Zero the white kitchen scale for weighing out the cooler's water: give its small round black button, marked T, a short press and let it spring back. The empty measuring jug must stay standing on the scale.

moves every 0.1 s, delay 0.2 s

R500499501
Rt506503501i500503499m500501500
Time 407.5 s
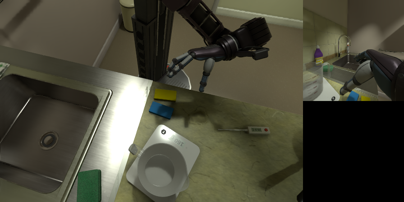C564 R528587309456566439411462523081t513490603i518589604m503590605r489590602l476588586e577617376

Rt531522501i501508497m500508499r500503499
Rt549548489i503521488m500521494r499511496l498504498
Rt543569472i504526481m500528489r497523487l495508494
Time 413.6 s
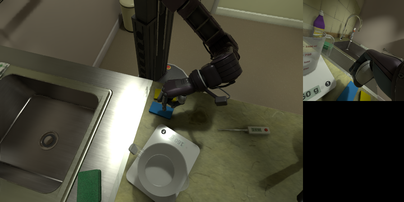C564 R515609301470591471405470507000t518537568i515540604m505536562r491534556l481532550e575613365

hold
hold
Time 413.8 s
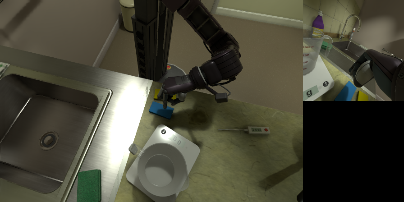C564 R515609301470591471405470507000t518537568i515539604m505536562r491534556l481532550e575613366

hold
hold
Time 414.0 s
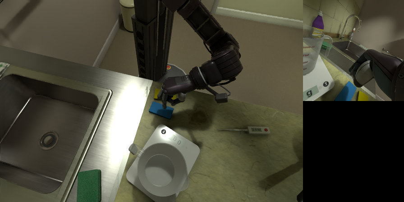C564 R515609301469591471405470507000t518537568i515540604m505536562r491534556l481532550e575613366

R501499502
hold
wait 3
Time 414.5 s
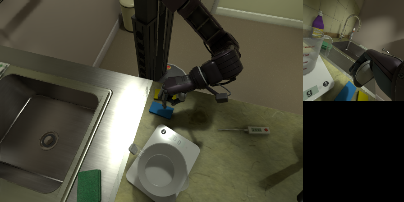C564 R516609301469591471405470507000t518537568i515540604m505536562r491534556l481532550e575613366

hold
hold
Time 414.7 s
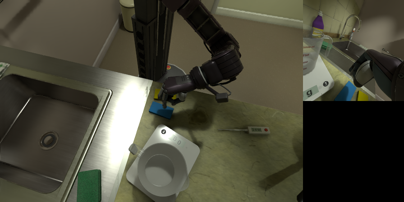C564 R516609301469591471405470507000t518537568i515540604m505536562r491534556l481532550e575613366

hold
hold
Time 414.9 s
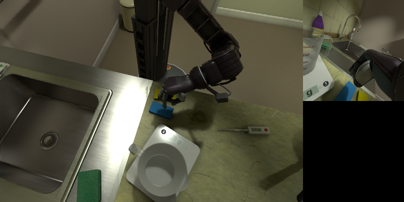C564 R516609301469591471405470507000t518537568i515540604m505536562r491534556l481532550e575613366

hold
hold
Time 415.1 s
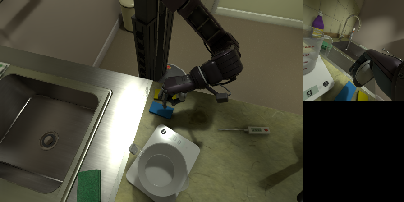C564 R516609301469591471405470507000t518537568i515540604m505536562r491534556l481532550e575613366

hold
hold
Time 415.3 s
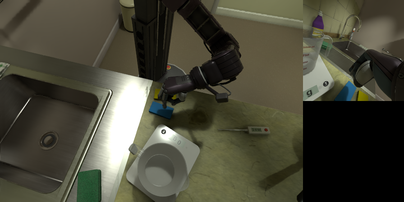C564 R516609301469591471405470507000t518537568i515540604m505536562r491534556l481532550e575613366

done
